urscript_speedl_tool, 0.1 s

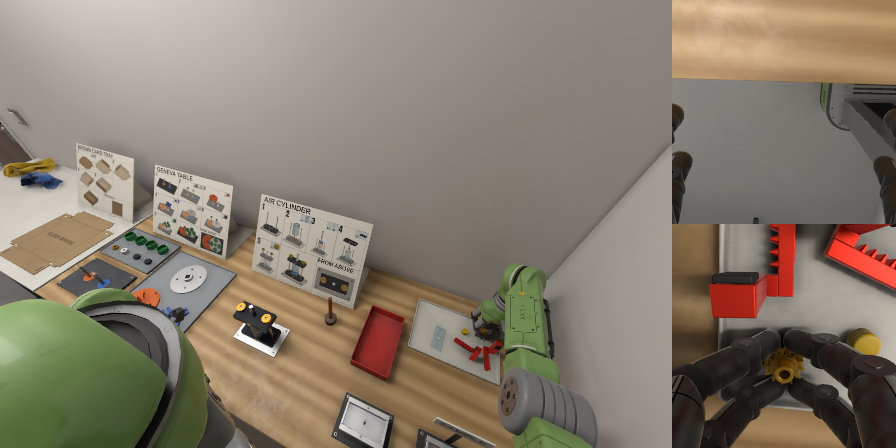R 459 765 372, 0 100 0, -96 0 28, 1, tips 19 -9 146, 18 8 147, -18 10 146, -18 -8 147. L -360 615 202, 0 100 0, 92 0 -40, 126, tips 18 74 147, 18 -74 147, -18 -74 147, -18 74 147. Base. Camera 784, 0 66 75, 100 0 0

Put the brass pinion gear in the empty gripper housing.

speedl(in_tool([0.000, 0.000, 0.000, 0.00, 0.00, 0.00]), a=5) # right
rq_move(255) # right
set_thumb([0.001, 0.043, -0.013]) # right
set_index([0.000, -0.046, -0.022]) # right
set_middle([0.000, -0.054, -0.019]) # right
set_ring([0.000, 0.004, -0.021]) # right
speedl(in_tool([0.000, 0.000, 0.000, 0.00, 0.00, 0.00]), a=5) # left
rq_move(0) # left
set_thumb([0.000, 0.000, 0.000]) # left
set_index([0.000, 0.000, 0.000]) # left
set_middle([0.000, 0.000, 0.000]) # left
set_ring([0.000, 0.000, 0.000]) # left
set_base([0.000, 0.000, 0.00])
